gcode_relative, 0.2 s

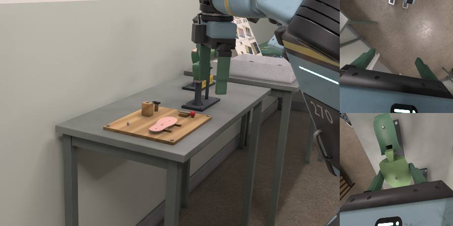R 186 -818 196, -1 -1 -100, 79 -62 0, 66. L 430 46 282, 0 0 -100, 0 100 0, 110. Base. Camera 693 882 478, -20 -93 -29, -98 20 5

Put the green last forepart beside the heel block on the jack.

T1 G91 G1 X0.5 Y3.7 Z-3.0 A0.0 B0.0 C0.0 S55.9
